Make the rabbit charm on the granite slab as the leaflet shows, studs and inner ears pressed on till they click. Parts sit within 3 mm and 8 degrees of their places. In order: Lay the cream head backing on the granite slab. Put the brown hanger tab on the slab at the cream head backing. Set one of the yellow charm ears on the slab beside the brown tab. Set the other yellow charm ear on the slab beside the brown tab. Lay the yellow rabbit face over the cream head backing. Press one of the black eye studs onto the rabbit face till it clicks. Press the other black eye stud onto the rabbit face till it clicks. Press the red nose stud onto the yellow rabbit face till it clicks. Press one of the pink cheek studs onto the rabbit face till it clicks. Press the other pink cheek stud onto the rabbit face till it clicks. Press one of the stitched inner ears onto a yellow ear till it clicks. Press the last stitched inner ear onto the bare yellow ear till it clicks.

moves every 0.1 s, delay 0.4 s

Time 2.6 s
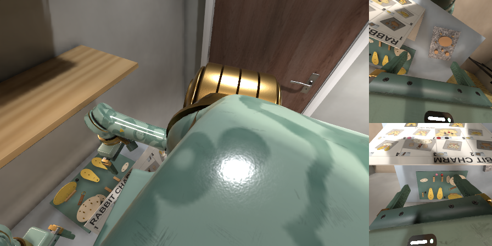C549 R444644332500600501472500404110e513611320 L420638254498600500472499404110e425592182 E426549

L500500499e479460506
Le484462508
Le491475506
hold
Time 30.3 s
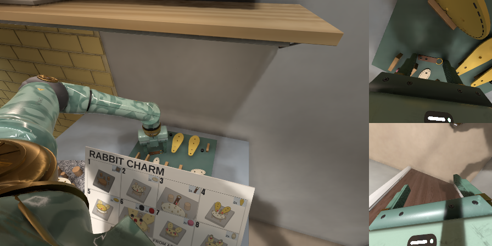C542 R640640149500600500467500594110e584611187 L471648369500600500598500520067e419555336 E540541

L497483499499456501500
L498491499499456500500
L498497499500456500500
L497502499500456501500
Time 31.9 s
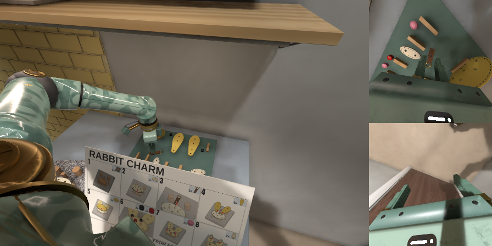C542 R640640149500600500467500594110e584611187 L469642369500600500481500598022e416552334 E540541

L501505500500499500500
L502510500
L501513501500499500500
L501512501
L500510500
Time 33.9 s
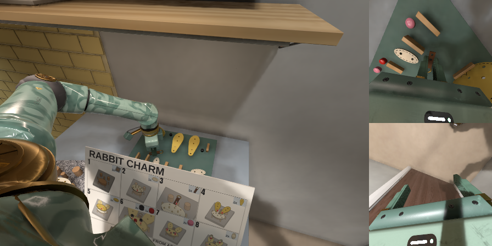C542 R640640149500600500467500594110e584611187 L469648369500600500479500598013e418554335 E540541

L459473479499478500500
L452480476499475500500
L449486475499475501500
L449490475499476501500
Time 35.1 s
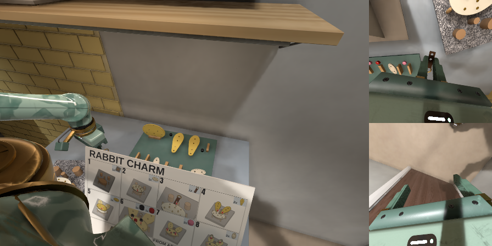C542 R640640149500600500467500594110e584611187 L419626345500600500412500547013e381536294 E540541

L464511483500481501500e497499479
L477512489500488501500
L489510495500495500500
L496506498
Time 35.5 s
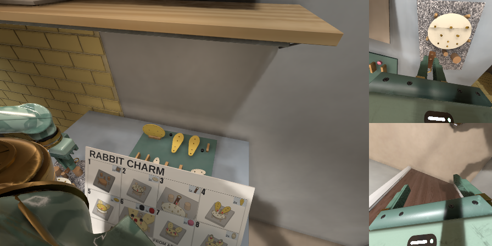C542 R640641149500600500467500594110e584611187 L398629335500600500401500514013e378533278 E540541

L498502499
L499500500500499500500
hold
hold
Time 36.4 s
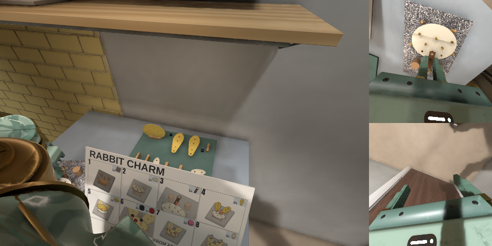C542 R640641149500600500467500594110e584611187 L391633332500600500400500501013e377534275 E540541

L499508500
L500506500
L500505500
hold
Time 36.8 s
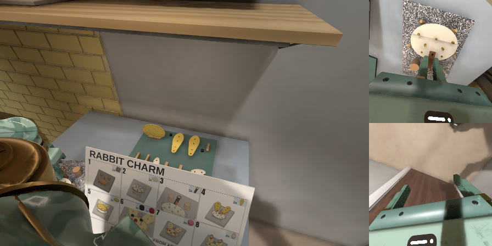C542 R640641149500600500467500594110e584611187 L391637332500600500400500502013e378536277 E540541

hold
hold
hold
hold
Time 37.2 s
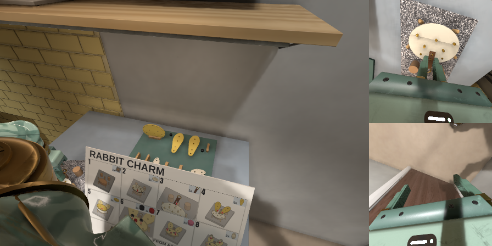C542 R640641149500600500467500594110e584611187 L391638332500600500400500502013e377536278 E540541

L500500500
L500499500
L500498500
L500498500499500500510
L500499499499500500508
L500500500500500500500
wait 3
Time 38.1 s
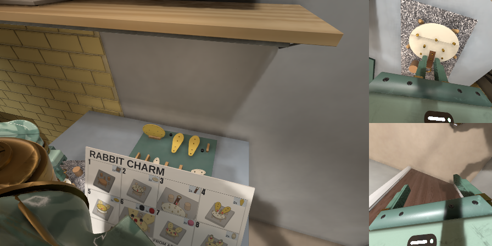C542 R640641149500600500467500594110e584611187 L391638332500600500400500502023e378536278 E540541

hold
L501491500e500498496
L504480503500500500535e500494493
L515471512500501500500e501490501
L527468521500503500500e503489514
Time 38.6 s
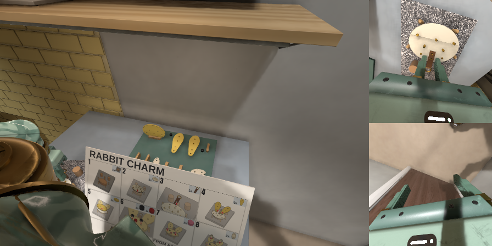C542 R640641149500600500467500594110e584611187 L391638332500600500400500502021e378536278 E540541

L538473529500504500500e505494527
L545480534500504500500e508500538
L549486535499504500500e511505544
L549491535500503500500e513510544
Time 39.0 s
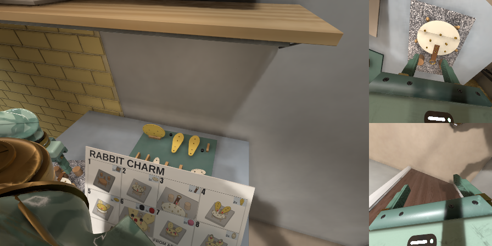C542 R640641149500600500467500594110e584611187 L397626337500600500400500504056e378532279 E540541

L550494534500503500500e516513544
L551496533500504500500e520514545
L552499532500504500500e524516545
L553501530501503500500
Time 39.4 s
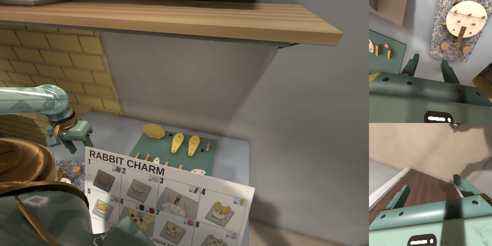C542 R640640149500600500467500594110e584611187 L417620351500600500400500509056e382534296 E540541

L554503528501503500500
L554505527500503500500
L554507526500503499500
L554510525501504499500
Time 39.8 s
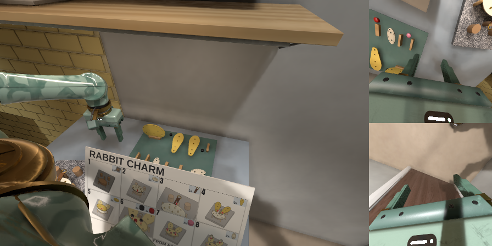C542 R640641149500600500467500594110e584611187 L440619365499600500401499514056e393540315 E540541

L554512523501504500500
L555514522501503500500
L554518521501503500500
L551523519501503500500e553515518
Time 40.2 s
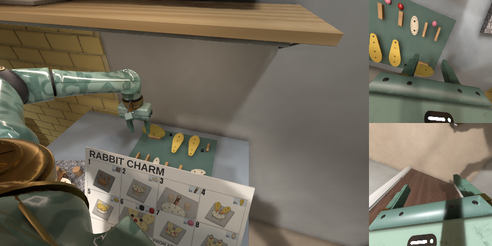C542 R640641149500600500467500594110e584611187 L463622376500600499402500519056e410548331 E540541

L542527515501503500500
L532527512501503499500
L518524507
L506517504
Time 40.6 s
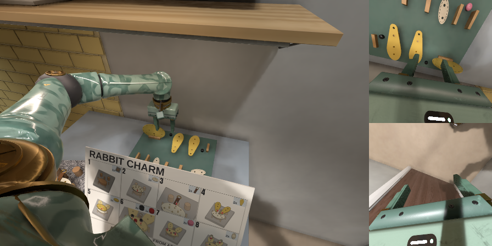C542 R640641149500600500467500594110e584611187 L487630384499600499403500524056e433556341 E540541

L500509501
L499503501501500500500
hold
hold
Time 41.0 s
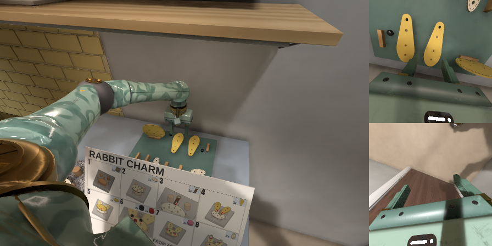C542 R640641149500600500467500594110e584611187 L496640388500600499403500526056e445562343 E540541

hold
hold
hold
hold
L498505501
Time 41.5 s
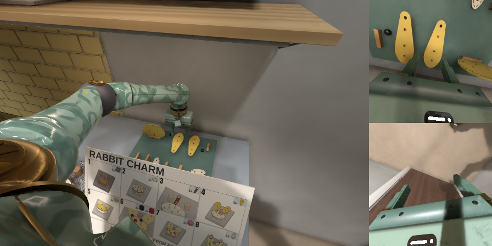C542 R640641149500600500467500594110e584611187 L496641388500600500403500526056e445562342 E540541

L496509503
L497511502501499500500
L499510501
L500509500500500500500
L499507500
L499504500
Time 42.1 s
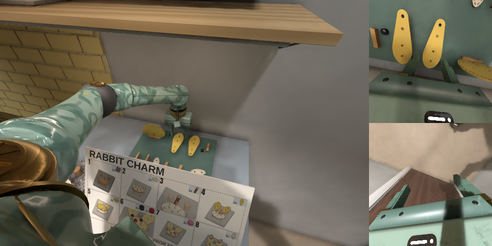C542 R640641149500600500467500594110e584611187 L495643389500600500403500526056e446564342 E540541

hold
hold
L500500499500500500497
hold
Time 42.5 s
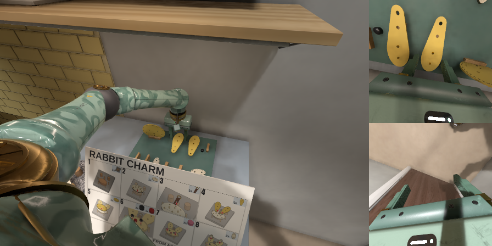C542 R640641149500600500467500594110e584611187 L495647389500600500403500526056e447565342 E540541

L500500500500500500497
hold
L500499500500500500497
hold
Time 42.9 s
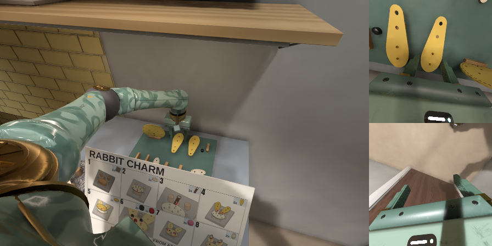C542 R640641149500600500467500594110e584611187 L495647389500600500403500526053e447565342 E540541

hold
L500500500500500500497
hold
hold
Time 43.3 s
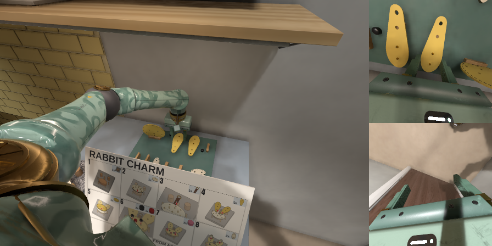C542 R640641149500600500467500594110e584611187 L495647389500600500403500526048e447565342 E540541

hold
L499490499
L496479498
L487466493
L476458488
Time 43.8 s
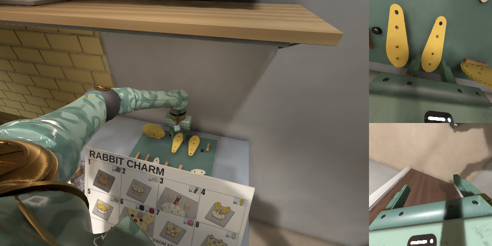C542 R640641149500600500467500594110e584611187 L495647389500600500403500526045e448565342 E540541

L463460482500500500500
L455466477
L450474474
L447480473
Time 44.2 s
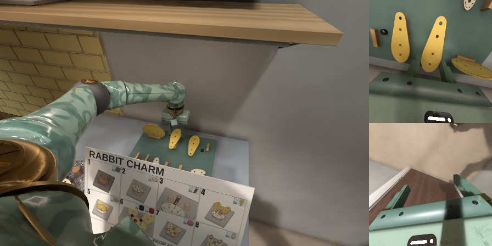C542 R640641149500600500467500594110e584611187 L490635386500600501403500526045e437558342 E540541

L446485473500500500500
L445488473
L444492472
L444495471
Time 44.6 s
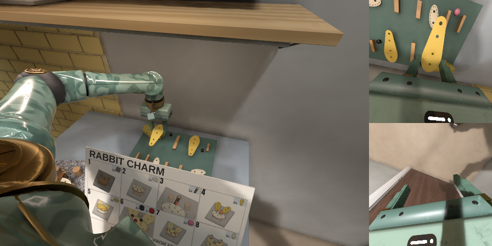C542 R640641149500600500467500594110e584611187 L469623376500600501403500526045e413550333 E540541

L444498471e465482457
L444501472e470485456
L445504473500500499500e475486456
L445507473e479486456
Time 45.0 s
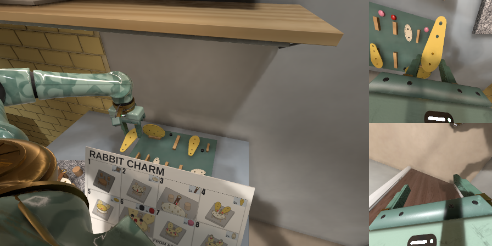C542 R640641149500600500467500594110e584611187 L446619365500600502403499526045e395541318 E540541

L446511473e484489460
L449515474e488493465
L456521478e492498474
L466525483
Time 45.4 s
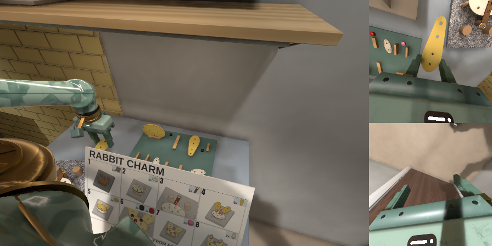C542 R640641149500600500467500594110e584611187 L422621353501600502403500526045e384535299 E540541

L479522490
L491515496
L498508499
L500503500
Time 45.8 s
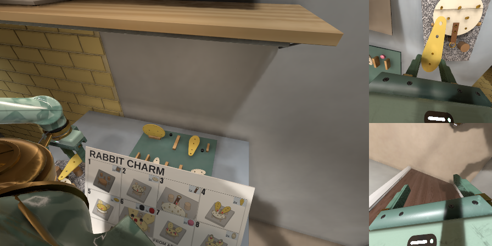C542 R640640149500600500467500594110e584611187 L403630344501600502403501526045e380533288 E540541

hold
hold
hold
hold
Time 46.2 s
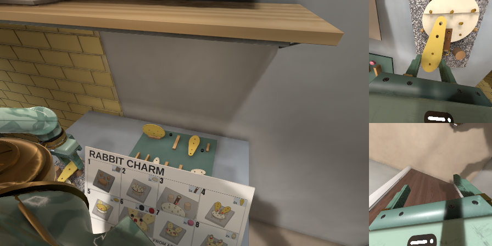C542 R640640149500600500467500594110e584611187 L401634343501600502403500526045e380534288 E540541

hold
L500503500501499500500
L499506500
L499506501
L500506500
L501505500
L500505500
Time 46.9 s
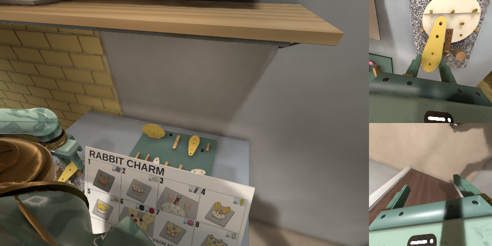C542 R640640149500600500467500594110e584611187 L401635343501600503403500525045e380535289 E540541

L500505500
L500504500
L500502500
hold
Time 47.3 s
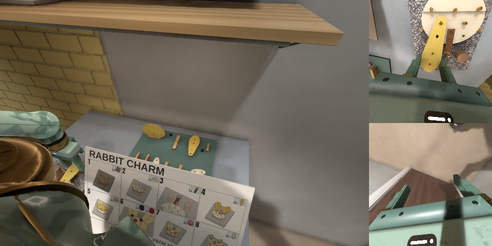C542 R640640149500600500467500594110e584611187 L401638343501600503403500525045e380536290 E540541

hold
hold
hold
L499500500500500500490
L499500500500500500508
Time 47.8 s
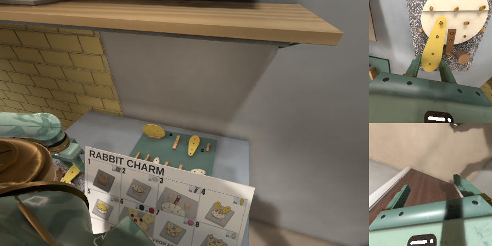C542 R640640149500600500467500594110e584611187 L401639343501600503403500525045e380536291 E540541

hold
hold
hold
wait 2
L502491500e498500494
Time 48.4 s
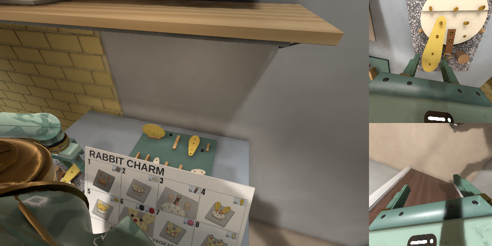C542 R640640149500600500467500594110e584611187 L401639343501600503403500525053e380536291 E540541

L506484503500500500503
L520485512
L536489521
L546492527e512508533
L549495527e515512536
L551497527e519513539
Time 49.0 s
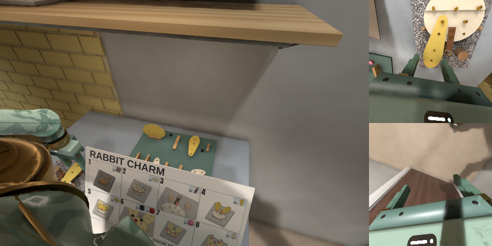C541 R640641149500600500467500594110e584611188 L405634345501600503403500525056e381536291 E540541

L551498526500500500500e522512539
L551499525
L552500524499501500500
L552501522
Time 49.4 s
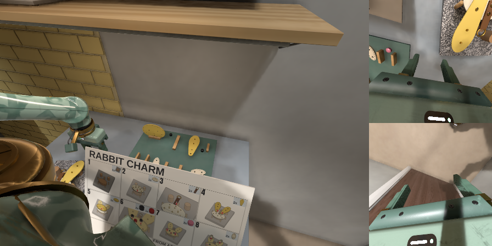C542 R640641149500600500467500594110e584611187 L425632357501600503403500525056e387539306 E540541

L552502522
L553502521
L554502519
L554502518
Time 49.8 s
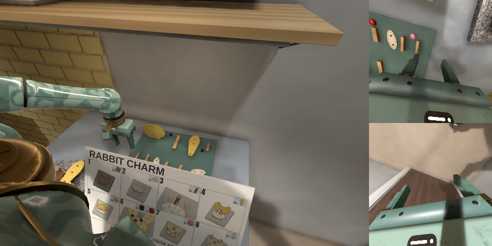C542 R640640149500600500467500594110e584611187 L448632367500600501403500526056e399545322 E540541

L554503516500500500500e546508525
L555504515e549506522
L555505515
L555506513
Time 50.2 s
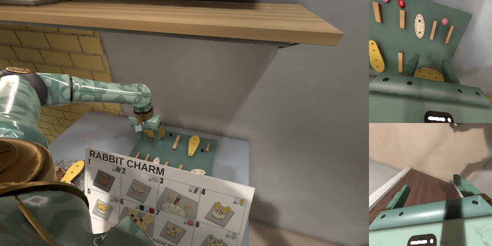C542 R640640149500600500467500594110e584611187 L471633375500600501403500526056e416550335 E540541

L554507512
L547509510
L538510507500500500500
L525510505
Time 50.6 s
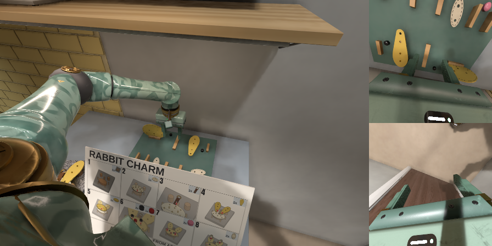C542 R640641149500600500467500594110e584611187 L495635381500600501403500526056e439554343 E540541

L514508503
L505505501
L501502500
hold
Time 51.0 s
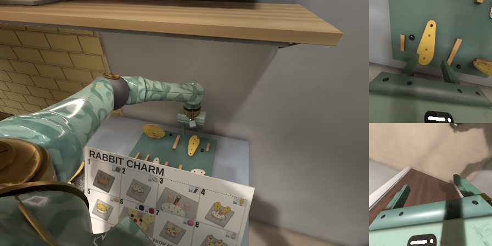C542 R640641149500600500467500594110e584611187 L512639385500600500403500525056e457559344 E540541

hold
L499500500
hold
hold
hold
